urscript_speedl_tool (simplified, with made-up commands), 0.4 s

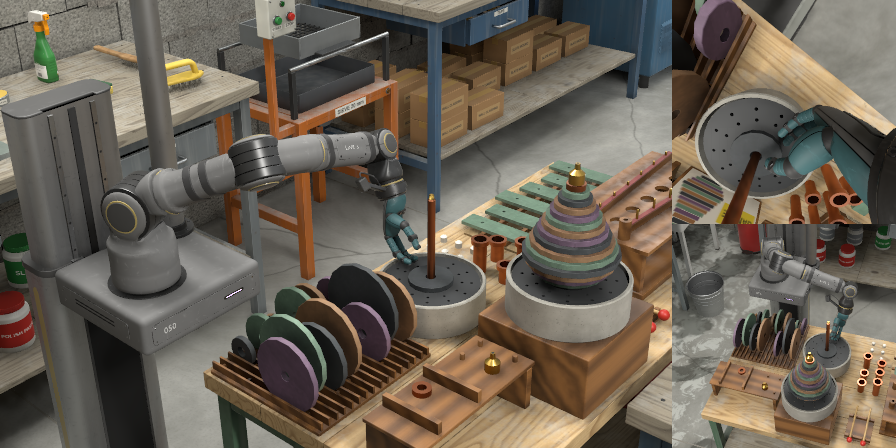R 111 986 1727, 52 43 -74, -23 90 36, 31, tips 13 18 104, 18 64 104, 4 60 105. Base. Camera 1089, -2 47 88, 100 4 0

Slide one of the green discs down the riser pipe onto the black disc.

speedl(in_tool([0.049, -0.053, -0.056, -0.32, 0.53, 0.30]), a=5)
rq_move(158)
set_thumb([0.000, 0.000, 0.000])
set_index([0.000, -0.013, 0.003])
set_middle([0.000, 0.000, 0.000])
set_base([0.000, 0.000, 0.000])
